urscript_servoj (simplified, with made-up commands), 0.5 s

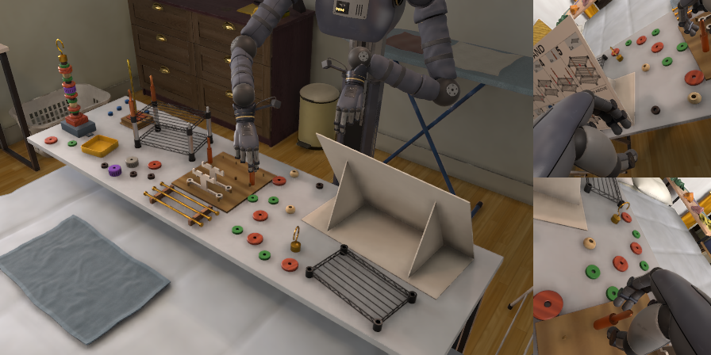R joints 43 20 -52 68 46 -49 -3, 632 -93 83, 0 0 -100, 81 58 0, 27, tips 15 26 124, 24 68 125, 7 69 125, -10 40 66, -21 39 60. L joints 19 29 -49 129 1 -100 63, 420 120 176, 0 0 -100, -99 -17 0, 28, tips 15 -25 124, 24 -68 125, 6 -68 125, -10 -40 66, -21 -39 60. Torso joints 816. Base. Camera 1816 621 982, -72 -40 -57, -49 87 0
right: servoj([0.7438, 0.3564, -0.9132, 1.1823, 0.7945, -0.8601, -0.0468])
right: rq_move(182)
right: set_thumb([0.015, 0.026, 0.124])
right: set_index([0.024, 0.068, 0.125])
right: set_middle([0.007, 0.069, 0.125])
right: set_ring([-0.010, 0.040, 0.066])
right: set_little([-0.021, 0.039, 0.060])
left: servoj([0.3265, 0.5098, -0.8617, 2.2454, 0.0127, -1.7419, 1.1000])
left: rq_move(181)
left: set_thumb([0.015, -0.025, 0.124])
left: set_index([0.024, -0.068, 0.125])
left: set_middle([0.006, -0.068, 0.125])
left: set_ring([-0.010, -0.040, 0.066])
left: set_little([-0.021, -0.039, 0.060])
set_torso([0.816])
set_base([0.000, 0.000, 0.0000])

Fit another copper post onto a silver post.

right: servoj([0.7309, 0.3356, -0.9178, 1.1202, 0.8013, -0.8117, -0.0811])
right: rq_move(183)
right: set_middle([0.007, 0.068, 0.125])
right: set_ring([-0.010, 0.040, 0.065])
left: set_thumb([0.014, -0.025, 0.124])
left: set_little([-0.022, -0.039, 0.059])
set_base([0.000, 0.000, 0.0001])
